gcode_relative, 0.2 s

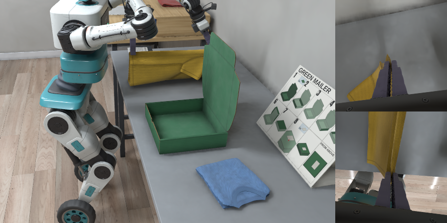R 270 -4 198, 0 0 -100, 18 -98 0, 4. L 654 68 201, 46 8 -89, 19 -98 1, 5. Base. Camera 440 -1638 824, 0 87 -50, 100 2 3

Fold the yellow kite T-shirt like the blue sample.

T1 G91 G1 X1.5 Y-7.2 Z22.9 A-0.4 B0.1 C0.0 S6.3
T2 G91 G1 X0.8 Y-7.0 Z24.5 A-0.9 B-0.6 C0.0 S6.6
